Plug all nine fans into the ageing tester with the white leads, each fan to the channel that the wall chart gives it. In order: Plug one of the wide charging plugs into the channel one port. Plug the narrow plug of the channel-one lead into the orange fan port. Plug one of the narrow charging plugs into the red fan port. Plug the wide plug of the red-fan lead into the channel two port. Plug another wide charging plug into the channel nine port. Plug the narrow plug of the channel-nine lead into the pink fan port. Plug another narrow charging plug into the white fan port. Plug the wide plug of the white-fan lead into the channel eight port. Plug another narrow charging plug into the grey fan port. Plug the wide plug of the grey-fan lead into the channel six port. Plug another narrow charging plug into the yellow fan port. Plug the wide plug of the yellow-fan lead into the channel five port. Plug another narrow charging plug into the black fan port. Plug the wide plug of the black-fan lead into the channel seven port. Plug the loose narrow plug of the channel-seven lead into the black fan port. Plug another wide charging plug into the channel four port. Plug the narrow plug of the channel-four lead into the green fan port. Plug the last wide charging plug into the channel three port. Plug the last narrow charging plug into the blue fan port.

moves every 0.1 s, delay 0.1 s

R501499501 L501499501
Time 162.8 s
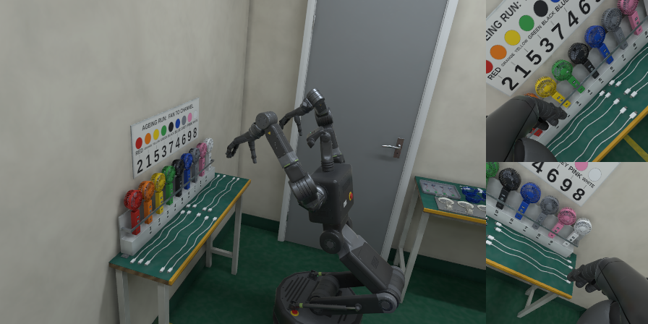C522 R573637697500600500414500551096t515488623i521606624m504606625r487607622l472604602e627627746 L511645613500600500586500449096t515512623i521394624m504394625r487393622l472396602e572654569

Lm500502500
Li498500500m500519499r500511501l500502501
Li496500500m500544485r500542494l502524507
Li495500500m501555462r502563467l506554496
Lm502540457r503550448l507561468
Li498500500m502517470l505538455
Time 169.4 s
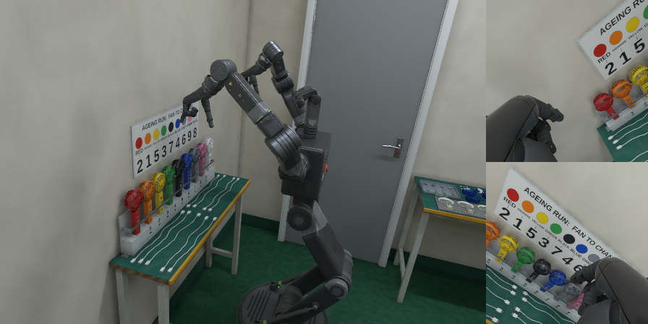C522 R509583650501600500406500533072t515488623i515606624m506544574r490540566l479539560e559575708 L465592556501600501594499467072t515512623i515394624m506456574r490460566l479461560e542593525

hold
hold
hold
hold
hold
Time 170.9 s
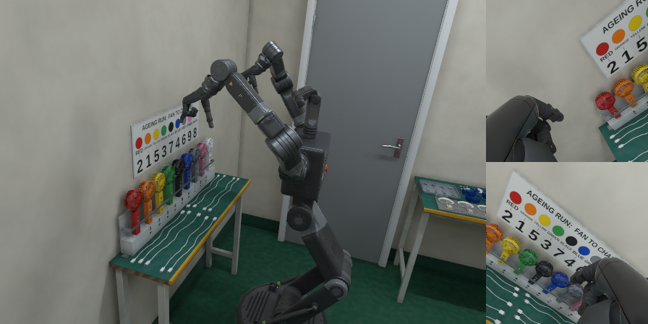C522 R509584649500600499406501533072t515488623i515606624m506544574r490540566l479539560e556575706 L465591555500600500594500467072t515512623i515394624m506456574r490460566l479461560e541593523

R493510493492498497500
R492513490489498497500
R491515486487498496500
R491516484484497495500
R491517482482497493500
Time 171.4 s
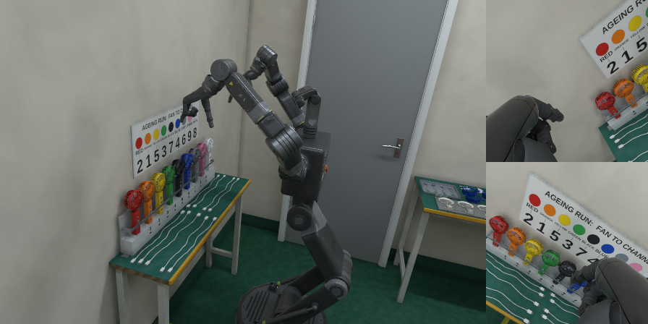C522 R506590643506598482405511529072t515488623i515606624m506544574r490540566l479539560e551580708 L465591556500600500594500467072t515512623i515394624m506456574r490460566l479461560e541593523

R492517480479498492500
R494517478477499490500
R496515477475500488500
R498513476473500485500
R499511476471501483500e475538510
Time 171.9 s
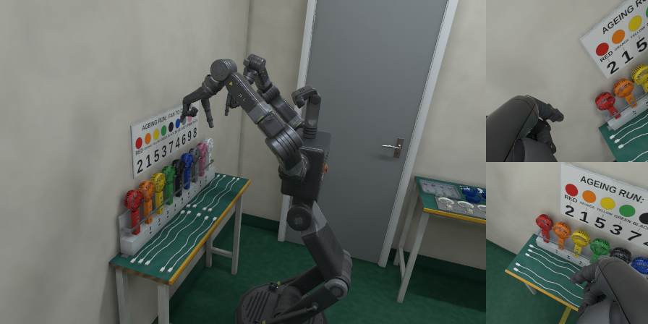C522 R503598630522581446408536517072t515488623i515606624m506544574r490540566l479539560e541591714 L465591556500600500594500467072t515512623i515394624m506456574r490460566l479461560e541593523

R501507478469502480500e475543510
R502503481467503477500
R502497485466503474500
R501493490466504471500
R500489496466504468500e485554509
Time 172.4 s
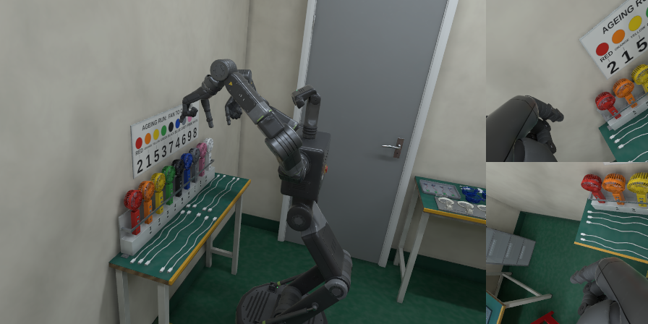C522 R504597618541528413430571490072t515488623i515606624m506544574r490540566l479539560e530612719 L465591556500600500594500467072t515512623i515394624m506456574r490460566l479461560e541593524

R497486502466504465500e488558508
R493483510465504462500e491561505
R488483519465503459500
R484485527465501457500
R479488536465500456500e506565503
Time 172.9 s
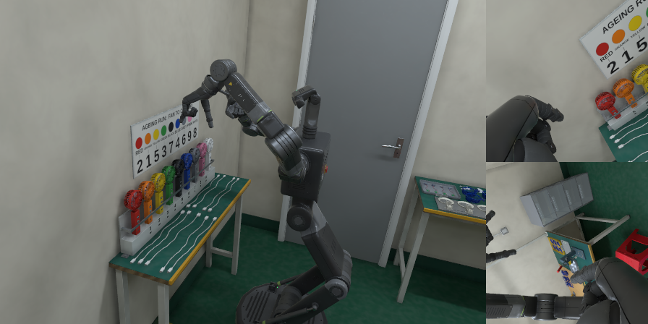C522 R500587622526450417481581445072t515488623i515606624m506544574r490540566l479539560e525640724 L465591556500600500594500467072t515512623i515394624m506456574r490460566l479461560e541593524

R474494543465499455500e510565500
R470501550465498454500e515565498
R467509556464496454500e520564497
R467518561463494455500e525561495
R466528563463493456500e530559494
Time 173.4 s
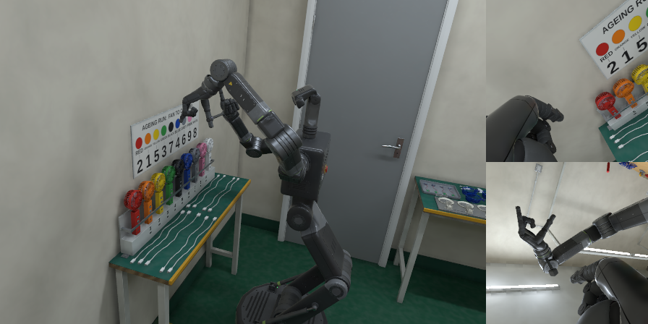C522 R483586648468413463531527409072t515488623i515606624m506544574r490540566l479539560e531672725 L465591556500600500594500467072t515512623i515394624m506456574r490460566l479461560e541593524

R468538565462493457500e534556492
R471547565462493459500e537553490
R475556564461493461500
R480563562460493464500
R486569558460494466500
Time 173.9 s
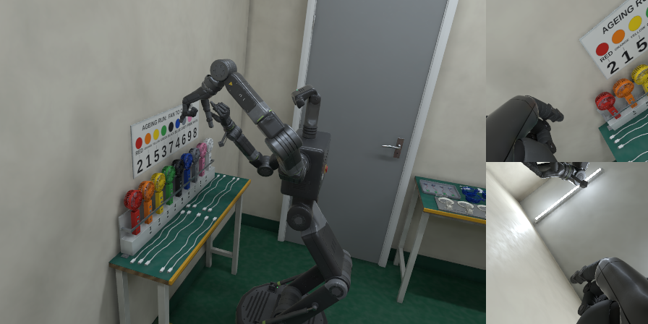C522 R466610682415448505531442425072t515488623i515606624m506544574r490540566l479539560e548699722 L465591556500600500594500467072t515512623i515394624m506456574r490460566l479461560e541593523

R493572554461496468500
R499575550461497470500
R506576546461498472500e548526486
R512575540462500475500e547521487
R517573537463502477500
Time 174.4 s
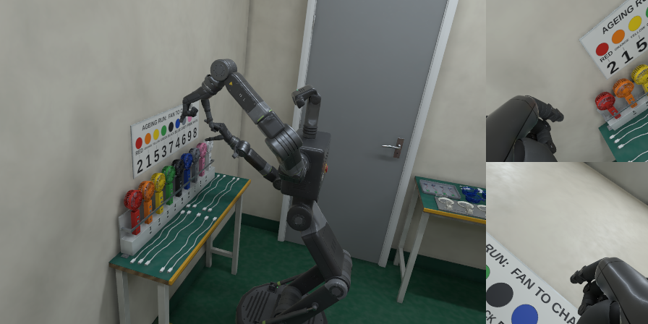C522 R464650707401506513491402483072t515488623i515606624m506544574r490540566l479539560e572716716 L465591556500600500594500467072t515512623i515394624m506456574r490460566l479461560e541593523

R521570533465503479500e544515484
R524567529467505481500e542511486
R527562526469506483500e540507487
R530557523471507484500e538505486
R531552520474508486500e534503487
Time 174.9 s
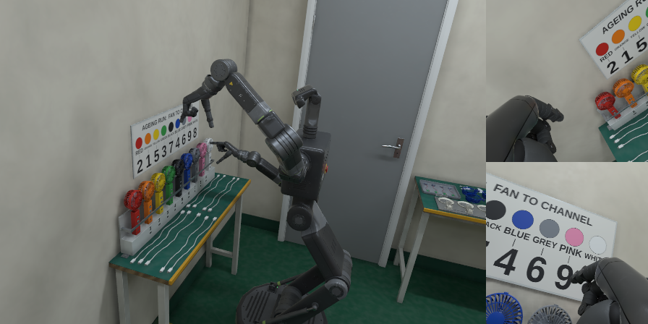C522 R476685722410544504461418541072t515488623i515606624m506544574r490540566l479539560e595723709 L465591556500600500594500467072t515512623i515394624m506456574r490460566l479461560e541593523

R530547517476508487500e531502488
R529542514478508488500e528500489
R528536512481508490500e525499490
R526531510484508491500e522498491
R522526508487507493500e519498493
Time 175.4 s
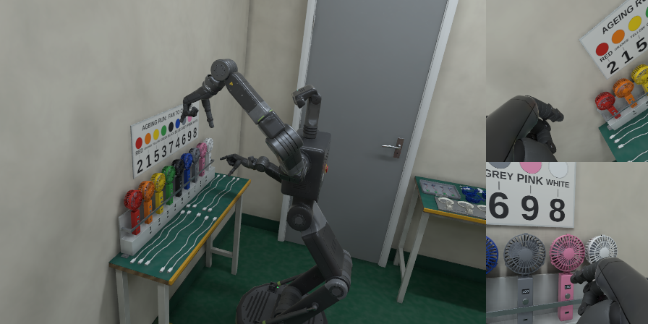C522 R492708729421561495456449573072t515488623i515606624m506544574r490540566l479539560e611723703 L466591556500600500594500467072t515512623i515394624m506456574r490460566l479461560e541593523

R519521507489506494500
R515516505492505495500
R511510504494503497500
R506507503496502498500
hold
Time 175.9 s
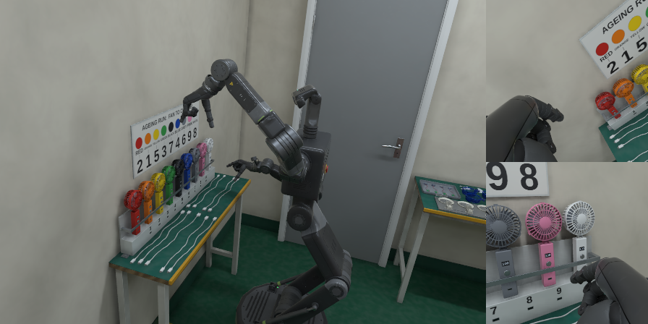C522 R500716731425566491459465584072t515488623i515606624m506544574r490540566l479539560e618723700 L466591555500600500594500467072t515512623i515394624m506456574r490460566l479461560e541593523

hold
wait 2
R500500501
L499502503t500496501i500504501
L499507506501499501500t500490501i500509501
L499517509503497501500t500489501i500511501
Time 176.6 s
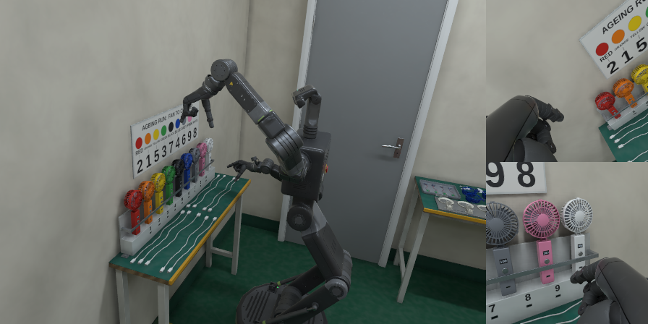C522 R501717731426566491459466585072t515488623i515606624m506544574r490540566l479539560e618723699 L466591556500600500594500467070t515511623i515396624m506456574r490460566l479461560e541593523

L498530514505496502500t500489500i500513496
L498541519507494503500t500490495i500513489
L497547522508494504500t500488488i501514483
L498549524509493505500t501488483i501511487
L498550525509493505500t501491487i501510494
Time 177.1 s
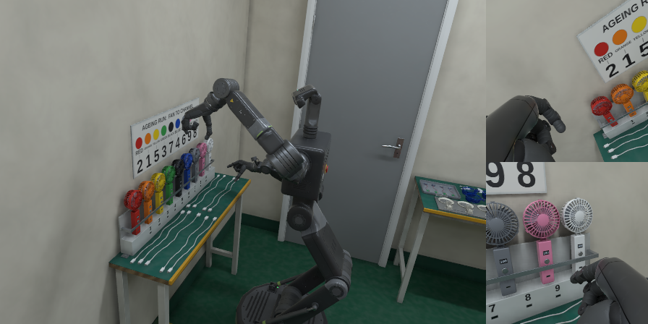C522 R501717731426566491459466585072t515488623i515606624m506544574r490540566l479539560e618723699 L465607563495599509597507475039t516492620i516419614m506456574r490460566l479461560e541606515

L498550525509493504500t501489493i501510499
L498550524509494504500t500490498i500505500
L498550524509494504500t501490499i501505499
L497550524508493504500t500499499i501503498m500500499r500500499l500500499e468580506
L497550524508493504500t499505500i500501500m500500499r500501500e471581515
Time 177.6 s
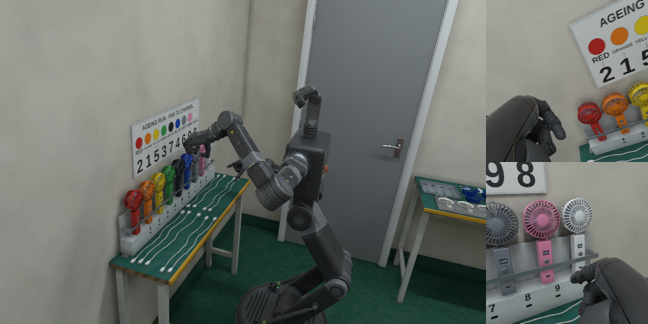C522 R501717731426566491459466585072t515488623i515606624m506544574r490540566l479539560e618723700 L464633575485596524598518488017t517475607i517431608m506456574r490460566l479461560e534635508

L498550524508493504500t500501500i500501501m500500501r500501500
L499550524509493504500t501497500m500500501r500500501
L499550524509493504500t501496500l500500501
L498549523508493504500t500498499i500503498r500499500
L498549523508493504500t500491497i501510496m500500497r500500497l500499498
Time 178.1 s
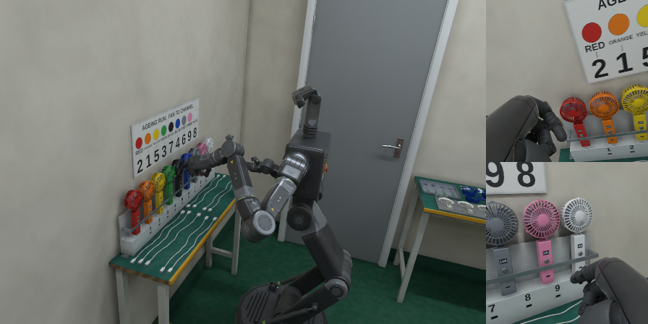C522 R501717731426566491459466585072t515488623i515606624m506544574r490540566l479539560e619723700 L463658587475590536597526504014t517475606i518433608m506456575r490460567l479461559e527673517

L498551523508493504500t500498500i499500500m500500499r500500499l501500500
L498551524508493505500i499497501m500500501
L498551524508493505500i499495502m500500502r500500501l500500501
L498550523508493505500
L498550523509493504500
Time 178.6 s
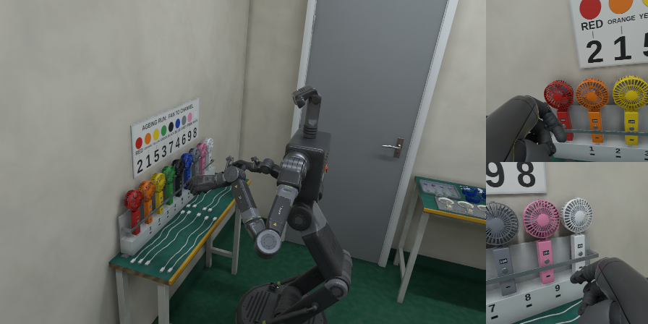C522 R501717731426566491459466585072t515488623i515606624m506544574r490540566l479539560e618723699 L462683598463581545593531519011t517472606i517435607m506457574r490460566l479461559e539697528

L498549523509493504500
L498550523508493504500e542533539
L498548522508493505500e541527540
L498542519507494504500e536520537
L499530514505495503500e526513529
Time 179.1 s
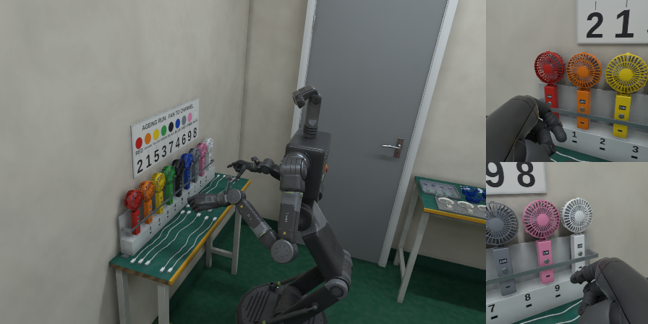C522 R501717731426566491459466585072t515488623i515606624m506544574r490540566l479539560e618723699 L460708610452571552587534535012t517472606i517434608m506457574r490460566l479461559e559716546

L499518509e515507518
L499508504501499501500
hold
hold
hold
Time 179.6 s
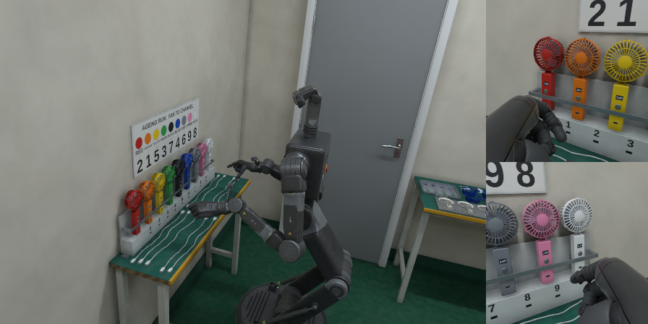C522 R501717731426566491459466585072t515488623i515606624m506544574r490540566l479539560e618723699 L460717614447566553585535541012t517472606i517434608m506457574r490460566l479461559e567720555

hold
hold
L498500500
L497500500
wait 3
L499501505499502499500
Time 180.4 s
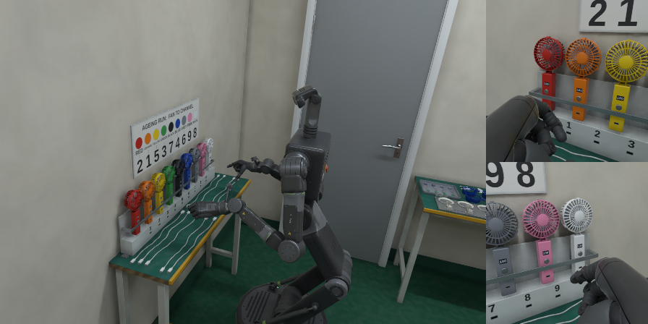C522 R501717731426566491459466585072t515488623i515606624m506544574r490540566l479539560e618723699 L460717614447567553585535541012t517472606i517434608m506457574r490460566l479461559e566720555

L498503510497504497500
L496506518494508495500
L495508525492512494500
L495509529490515493500
L496510531489516492500
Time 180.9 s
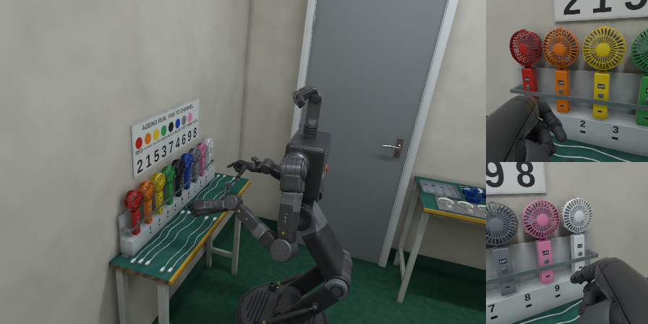C522 R501717731426566491459466585072t515488623i515606624m506544574r490540566l479539560e618723699 L459720622459574553591532527012t517472606i517434608m506457574r490460566l479461559e558719553

L496510531489516492500
L496510531489516491500
L495510531489516491500
L495510531489516492500
L496511530489516492500
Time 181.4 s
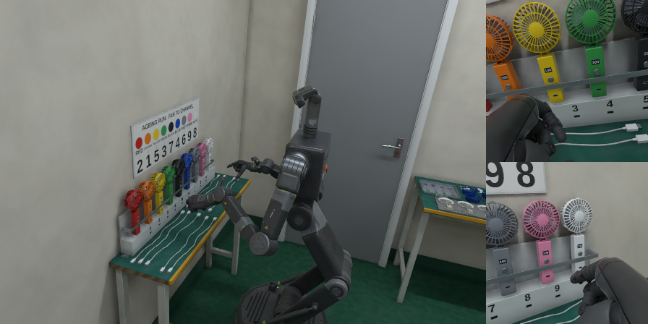C522 R501717731426566491459466585072t515488623i515606624m506544574r490540566l479539560e618723699 L458726637484588545598520495012t517472606i517434608m506457574r490460566l479461559e537715554

L496513530490515492500
L495519533491513493500
L494525536492512494500
L494531537493510495500
L494533534495508496500
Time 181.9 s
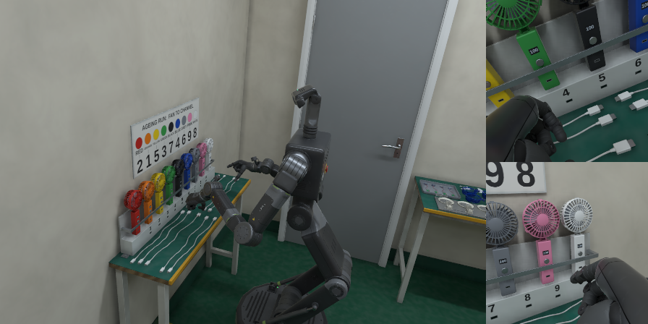C522 R501717731426566491459466585072t515488623i515606624m506544574r490540566l479539560e618723699 L457736653505595531595505470012t517472606i517434608m506457574r490460566l479461559e521712565

L495527526497505497500
L496518516498503499500
L498509508
hold
L500499500500500500500
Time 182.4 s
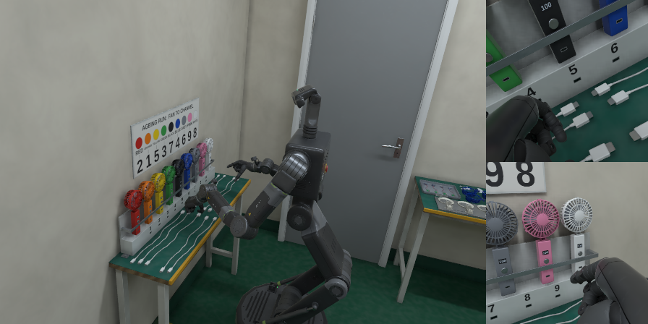C522 R501717731426566491459466585072t515488623i515606624m506544574r490540566l479539560e618723699 L455747662510596525593500463012t517472606i517434608m506457574r490460566l479461559e517711576

hold
hold
L500507500
L501514500500501500500
L502519500
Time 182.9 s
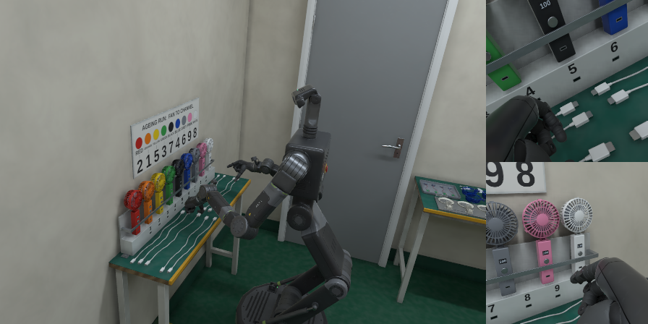C522 R501717731426566491459466585072t515488623i515606624m506544574r490540566l479539560e619723699 L455748662510596525593500463012t517472606i517434608m506457574r490460566l479461559e517711577

L501518500
L501516500e502501499
L501512502
L502507505
L504503510
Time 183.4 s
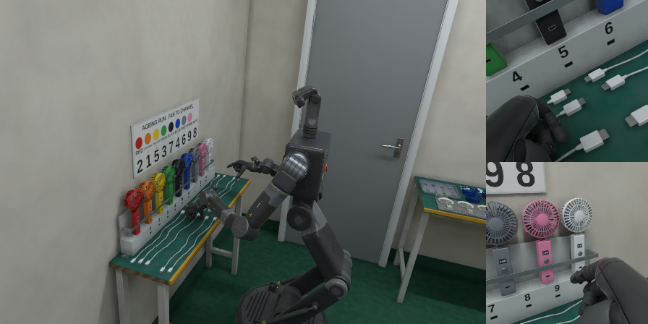C522 R501717731426566491459466585072t515488623i515606624m506544574r490540566l479539560e619723699 L456756663511596525592500462012t517472606i517434608m506457574r490460566l479461559e519712577

L505500512
L505500512
L504501509
L502503506
L501502503
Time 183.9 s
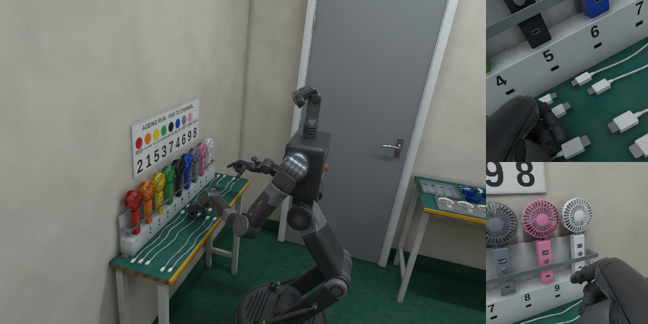C522 R501717731426566491459466585072t515488623i515606624m506544574r490540566l479539560e619723699 L458757668511596525592500462012t517472606i517434608m506457574r490460566l479461559e520713581

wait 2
Lt500498500i500503500
Lt500495500i500505500
hold
L500501500i500505500
Li500505500
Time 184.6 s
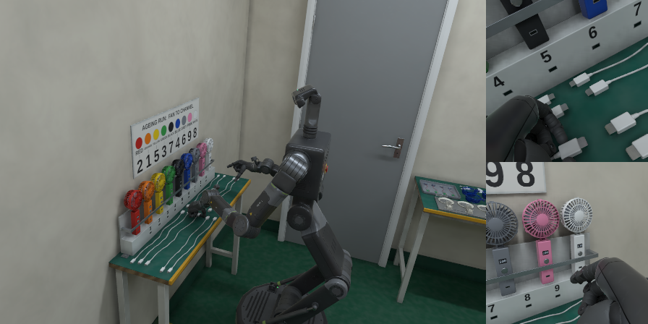C522 R501717731426566491459466585072t515488623i515606624m506544574r490540566l479539560e619723699 L458757669511596525592500462006t517468606i518438608m506457574r490460566l479461559e520713582

Lt500502500i500501500
Lt501499499i501502498m500500498r500500499l500500499
Lt501496498i501504497m500500497r500500497l501500497
L500500499t501494498i501505498m500500497
L500495499i501507498m500500497r500500497l501499497
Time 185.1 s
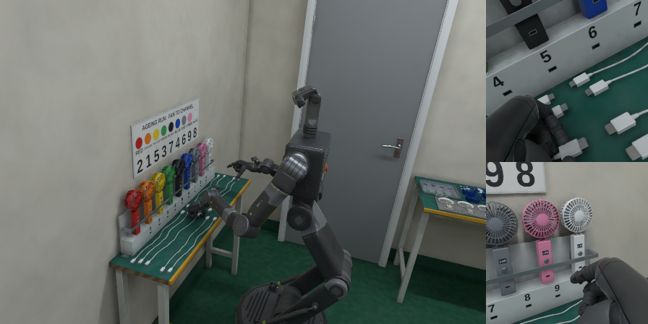C522 R501717731426566491459466585072t515488623i515606624m506544574r490540566l479539560e619723699 L458758669511596525592500462004t518468605i519440607m506457573r490460565l479461558e520713582

L500490499t500496499i501505499m500500497r500500497l500500498
L499485498t499498499i500503499m500500497l500500498
L498484497501498500500t500498499m500500497r500500497l500500498
L498486494502494501500m500500497r499499498l500499498
L498490492502489502500m500499498
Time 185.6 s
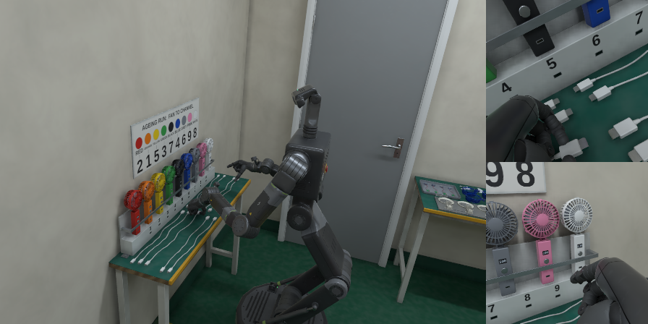C522 R501717731426566491459466585072t515488623i515606624m506544574r490540566l479539560e619723699 L458753668510596526593500463004t518467606i518440608m506456568r491460560l479460554e519713581

L497492489503484502500
L495492486504482502500
L494493482504481502500i501504498r500499500
L492494478504481502500i501503498
L490496476504481502500t500498499i501504498r500499499
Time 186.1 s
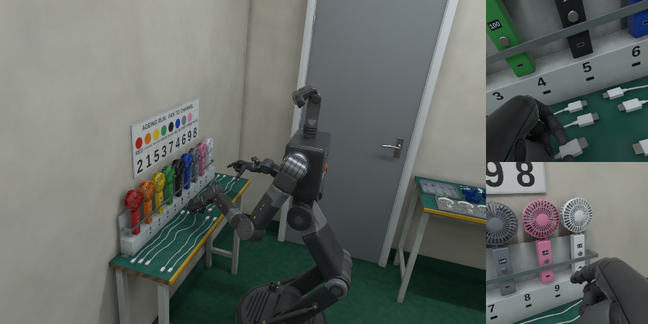C522 R501717731426566491459466585072t515488623i515606624m506544574r490540566l479539560e619723699 L455748662500595532599504488004t518467606i518440608m506456566r490459559l478459553e526717580

L489498474504481503500i500503498m500500499e513506496
L488499473504481503500i500504498e512505497
L487500471503480502500e512505498
L486500470504480502500m500500501
L487501470504481502500
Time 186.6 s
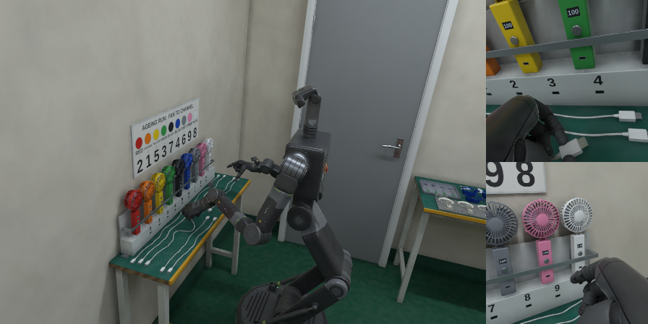C522 R501717731426566491459466585072t515488623i515606624m506544574r490540566l479539560e618723699 L449747649484592536597508522004t518467606i518440608m506456565r490458558l478459553e533720578

L486500470504481503500e505501496
L486500470503481503500e499498493
L486500469503481502500e498499495
L486499470504481502500e501501501
L486500470504480502500e502502505
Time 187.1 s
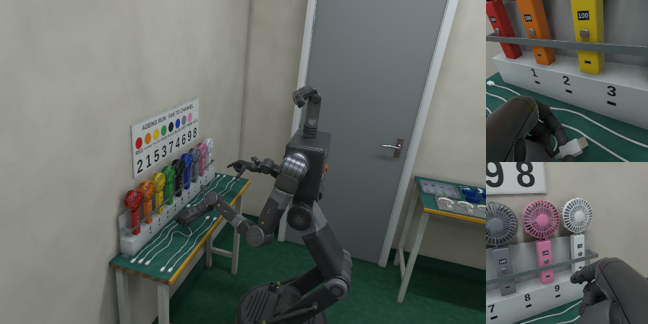C522 R501717731426566491459466585072t515488623i515606624m506544574r490540566l479539560e619722699 L442747634468588535584509553004t518467606i518440608m506456566r490458558l478459553e535720576

L486500471504480503500e500500505
L487500471504480502500e494497499
L486499471503481502500e491496497
L485500473503481502500e491497503
L485502477503482502500e492498509
